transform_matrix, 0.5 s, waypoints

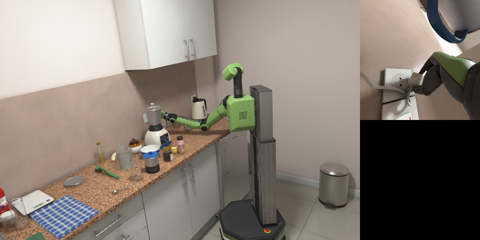R 742 -458 1112, 75 -66 7, 52 64 57, 23, tips 13 19 124, 15 68 125, 6 46 63, -10 43 56. Base. Camera 486 1852 1703, 0 -96 -29, -99 4 -11
matrix: 0.416 0.516 0.749 0.742 0.388 0.643 -0.660 -0.458 -0.822 0.565 0.067 1.112; gripper: 0.023; thumb: 0.013 0.019 0.124; index: 0.015 0.068 0.125; middle: 0.006 0.046 0.063; ring: -0.010 0.043 0.056
base: 0.000 0.000 0.000

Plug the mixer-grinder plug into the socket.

matrix: 0.419 0.460 0.783 0.732 0.458 0.638 -0.620 -0.452 -0.784 0.618 0.057 1.118; gripper: 0.007; thumb: 0.019 0.052 0.114; index: 0.021 0.036 0.111
